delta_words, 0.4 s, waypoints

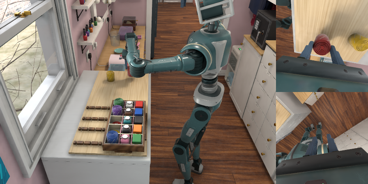R 313 418 1686, -1 100 0, 47 0 88, 30. L -46 744 1382, 0 100 1, -100 0 5, 53. Base. Camera 843, 0 56 83, 100 0 0

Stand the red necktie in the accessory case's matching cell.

R right 0 L left 9 up 51 near 64 close 4 B500500500
